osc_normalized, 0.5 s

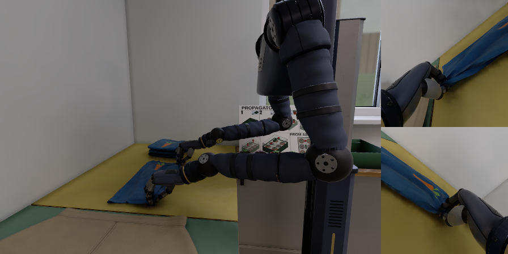R 468 -191 824, 44 1 -90, 90 1 44, 0, tips 16 41 124, 24 54 126, 4 51 125, -13 47 122, -28 49 110. L 463 171 820, 44 0 -90, -90 -1 -44, 0, tips 16 -43 122, 19 -57 125, 4 -55 125, -12 -51 121, -28 -53 109. Base. Camera 203 848 1183, 19 -97 -17, -98 -19 -2

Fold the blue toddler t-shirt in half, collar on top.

[-0.031, -0.002, -0.017, -0.011, -0.009, 0.001, 1.00, 0.000, 0.000, 0.000, 0.000, 0.000, 0.000, 0.000, 0.000, 0.000, 0.000, 0.000, 0.000, 0.000, 0.000, 0.000, -0.027, -0.003, 0.003, 0.000, 0.000, 0.000, 1.00, 0.000, 0.000, 0.000, 0.000, 0.000, 0.000, 0.000, 0.000, 0.000, 0.000, 0.000, 0.000, 0.000, 0.000, 0.000, 0.000, 0.000, 0.000]
